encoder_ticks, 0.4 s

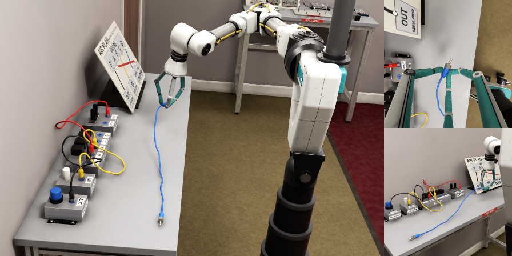R joints 94 77 -100 134 72 -83 -98, 476 -362 110, 19 -11 -98, -90 39 -21, 8, tips 0 -20 198, 5 3 198, -4 4 198. Torso joints 385. Base. Camera 285 1251 894, 5 -88 -47, -99 -9 7
3112,2923,908,3567,2869,1098,931,8,0,-20,198,5,3,198,-4,4,198,385,0,0,2048

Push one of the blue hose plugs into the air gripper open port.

3094,2869,919,3486,2768,1303,1291,5,0,-7,195,-9,-5,192,9,-6,192,384,0,0,2048
